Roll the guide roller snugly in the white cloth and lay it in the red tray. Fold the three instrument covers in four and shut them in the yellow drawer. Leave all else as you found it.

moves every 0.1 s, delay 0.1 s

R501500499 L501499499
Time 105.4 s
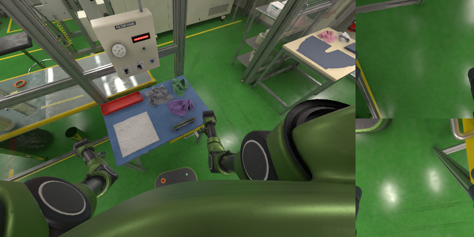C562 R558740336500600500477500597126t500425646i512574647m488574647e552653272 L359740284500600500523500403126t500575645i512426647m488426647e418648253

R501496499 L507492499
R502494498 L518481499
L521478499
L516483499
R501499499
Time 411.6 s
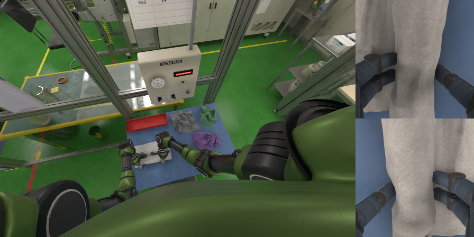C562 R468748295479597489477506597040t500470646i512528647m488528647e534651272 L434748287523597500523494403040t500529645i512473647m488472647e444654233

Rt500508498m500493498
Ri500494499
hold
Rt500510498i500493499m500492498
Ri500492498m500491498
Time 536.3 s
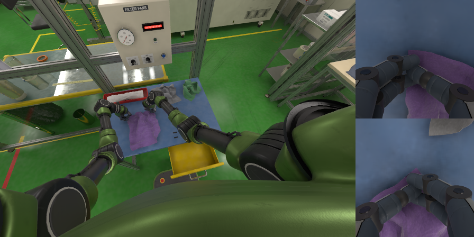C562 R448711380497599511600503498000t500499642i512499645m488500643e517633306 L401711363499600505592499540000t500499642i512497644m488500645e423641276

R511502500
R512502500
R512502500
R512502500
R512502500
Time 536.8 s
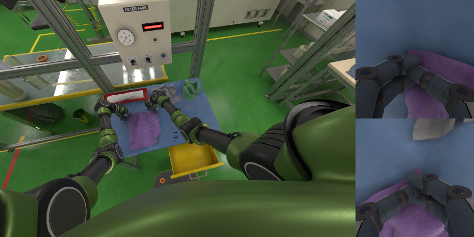C562 R452711381497599511600503498000t500499642i512499645m488500643e519635305 L401711363499600505592499540000t500499642i512497644m488500645e423641276

R512502500
R511502500
R511502500
R512502500
R511502500
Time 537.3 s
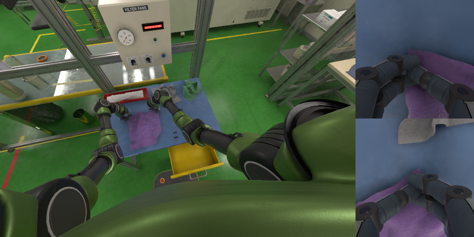C562 R456711381497599511600503498000t500499642i512499645m488500643e522637304 L401711363499600505592499540000t500499642i512497644m488500645e423641276

hold
hold
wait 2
R503502499
R505502499
R508502500 L501502499
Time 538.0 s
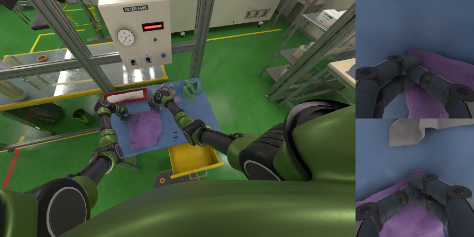C562 R458711381497599511600503498000t500499642i512499645m488500643e523637304 L401711363499600505592499540000t500499642i512497644m488500645e423641276

R510502500
R511502500 L501501499
R511502500
R511502500
R510502500
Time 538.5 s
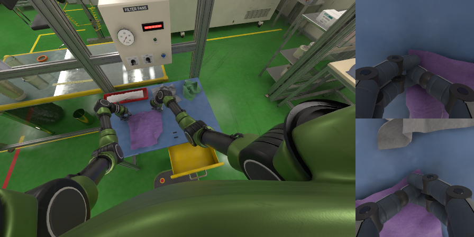C562 R462711382497599511600503498000t500499642i512499645m488500643e525638303 L401711363499600505592499540000t500499642i512497644m488500645e423641276

R509502500 L501502499
hold
L501501499
hold
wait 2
R502497499 L501496499
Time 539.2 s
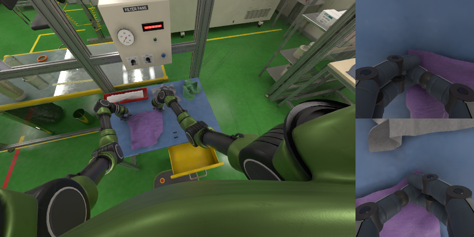C562 R463711382497599511600503498000t500499642i512499645m488500643e526639303 L401711363499600505592499540000t500499642i512497644m488500645e423641276

R502492499 L502491499
R502487499 L501486499
R501483498 L502483498
R501482495 L502483496
R500482492499500500500 L503483493
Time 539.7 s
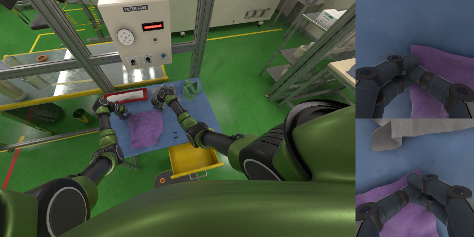C562 R464707381498599511600503498000t500499642i512499645m488501644e527640301 L401706362499600505592499540000t500499642i512497644m488500645e424642275

R499483485498498499500 L505484488499501500500
R497484478497495499500t500512493i500489493m500490495 L507484483498502500500
R496485469496493499500t500506497i500494497m500496498 L509484477498503500500t500484491i500513494m500514492
R495484465496493499500t500499500i500499499m500501500 L511484474498504500500t500490494i500507496m500509495
R495484462496493499500t500495502i500503501m500504502 L512485472498504500500t500496498i500502499m500504498
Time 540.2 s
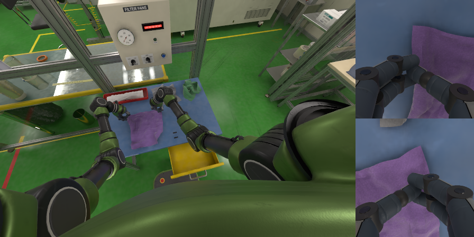C562 R462700372498600507600501504000t500498642i512501645m488503645e528643296 L404700355499600503593500537000t500499642i512496645m488499645e427645269

R495484462495493498500 L512485472497504500500t500502501i500498501m500499500
R495485461495492498500m500503501 L512484472497504499500t500504501i500497501m500498500
R495486464495493498500t500497501 L511485473m500499500
R497490474497495499500 L508490480498502499500t500503501
Lm500499501
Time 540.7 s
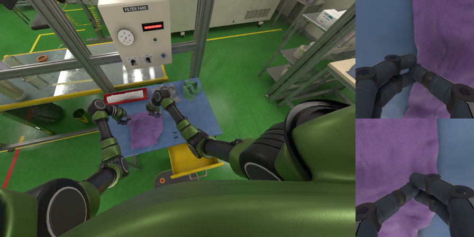C562 R460694357500600501599499514000t500495643i512502646m488506646e529646290 L408694345500600501594500533000t500502643i512493646m488497646e430648261

L502498496
Rm500499500
Lm500499500
Lt500502500
Lt500503500
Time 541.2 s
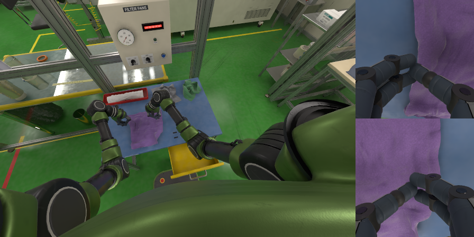C562 R460694356500600500599500515000t500494643i512503646m488505646e529646289 L409694344500600500595500532000t500503642i512493646m488497646e430649261

Li500501500
R500500491500499500500m500499500 L503500493m500498501
R498501479500498500500 L507502482500499500500t500502501
R496503467500496501500 L511503472500497500500
R495504460500496501500 L513503465501496501500
R494504458500496501500t500501500 L514503463501496501500m500499500
